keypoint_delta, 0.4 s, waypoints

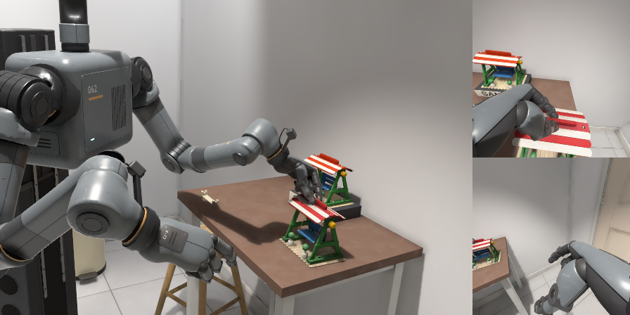R -36 387 664, 21 77 61, 95 0 -32, 50, tips 17 1 124, 28 92 125, 6 44 75, -13 40 67. L 227 433 1086, 35 76 -55, -69 -19 -70, 0, tips 17 -38 124, 24 -55 125, 6 -45 65, -13 -42 58. Base. Camera 579, 1 29 96, 100 -5 0

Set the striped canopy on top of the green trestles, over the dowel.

R499500500497501501506499499t500500499i500501500m500500500r500500500 L501505500499500500498500500t503494498i499508497m500500499r500500500 B500500500
